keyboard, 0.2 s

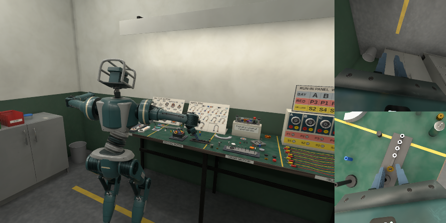R 269 583 1457, 51 86 7, 10 2 -99, 30. L -819 482 1857, -22 96 15, -48 3 -87, 22. Base. Camera 611, 0 23 97, 100 -2 0

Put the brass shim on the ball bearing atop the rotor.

R> d3 f5
